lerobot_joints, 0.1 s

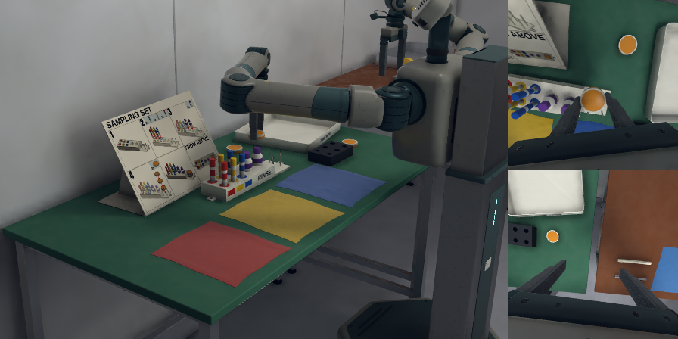R joints 106 75 -74 121 -69 114 -129, 419 -430 259, 0 0 -100, 0 -100 0, 128. L joints 95 37 -87 104 94 -94 87, 596 175 124, 0 0 -100, 35 -94 0, 56. Torso joints 609. Base. Camera -820 2006 899, 57 -73 -36, -79 -62 1
{"right_j1.pos": 106.0, "right_j2.pos": 75.3, "right_j3.pos": -74.0, "right_j4.pos": 121.4, "right_j5.pos": -69.1, "right_j6.pos": 113.9, "right_j7.pos": -129.0, "right_grip.pos": 100, "left_j1.pos": 94.6, "left_j2.pos": 37.1, "left_j3.pos": -87.0, "left_j4.pos": 103.9, "left_j5.pos": 94.5, "left_j6.pos": -94.5, "left_j7.pos": 87.4, "left_grip.pos": 44, "t1.pos": 609.2, "forward.pos": 0.0, "left.pos": 0.0, "turn_left.pos": 0.0}

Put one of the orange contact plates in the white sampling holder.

{"right_j1.pos": 105.9, "right_j2.pos": 75.3, "right_j3.pos": -74.0, "right_j4.pos": 121.4, "right_j5.pos": -69.1, "right_j6.pos": 113.8, "right_j7.pos": -129.0, "right_grip.pos": 100, "left_j1.pos": 94.3, "left_j2.pos": 37.1, "left_j3.pos": -86.3, "left_j4.pos": 108.4, "left_j5.pos": 95.3, "left_j6.pos": -94.6, "left_j7.pos": 82.2, "left_grip.pos": 40, "t1.pos": 609.3, "forward.pos": 0.0, "left.pos": 0.0, "turn_left.pos": 0.0}
